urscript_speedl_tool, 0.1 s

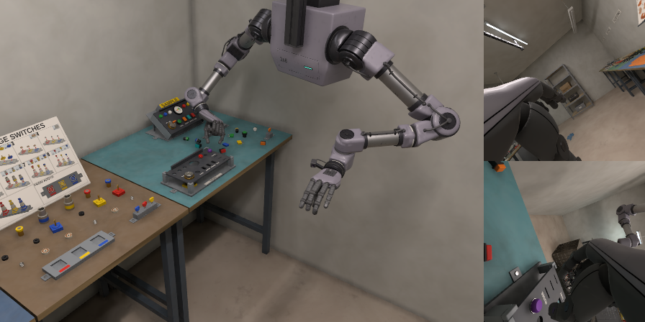R -115 876 1730, -5 85 -53, 94 -13 -30, 23, tips 15 20 125, 23 73 125, 5 44 74, -11 40 66, -27 38 59. L 210 754 1054, -33 77 -55, 39 64 66, 96, tips 15 12 123, 26 -105 124, 5 -106 125, -16 -106 122, -40 -102 103. Base. Camera 981, 1 49 87, 100 -1 0

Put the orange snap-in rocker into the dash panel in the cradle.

speedl(in_tool([0.057, 0.082, -0.036, -0.17, 0.53, -0.44]), a=5) # right
rq_move(191) # right
set_thumb([0.000, 0.000, 0.000]) # right
set_index([0.000, 0.000, 0.000]) # right
set_middle([0.000, 0.000, 0.000]) # right
set_ring([0.000, 0.000, 0.000]) # right
set_little([0.000, 0.000, 0.000]) # right
speedl(in_tool([0.000, 0.000, 0.000, 0.00, 0.00, 0.00]), a=5) # left
rq_move(0) # left
set_thumb([0.000, 0.000, 0.000]) # left
set_index([0.000, 0.000, 0.000]) # left
set_middle([0.000, 0.000, 0.000]) # left
set_ring([0.000, 0.000, 0.000]) # left
set_little([0.000, 0.000, 0.000]) # left
set_base([0.000, 0.000, 0.00])
